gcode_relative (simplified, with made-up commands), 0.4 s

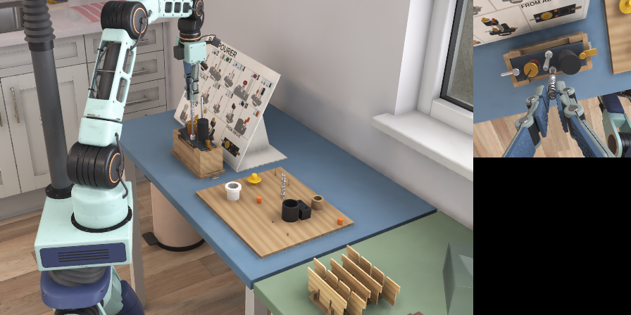R 292 493 243, 0 1 -100, 41 -91 -1, 12. Base. Camera 188 -1323 1001, 12 87 -48, 99 -13 1

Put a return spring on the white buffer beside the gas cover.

G91 G1 X0.2 Y0.3 Z-41.2 A0.0 B0.0 C0.0 S8.2
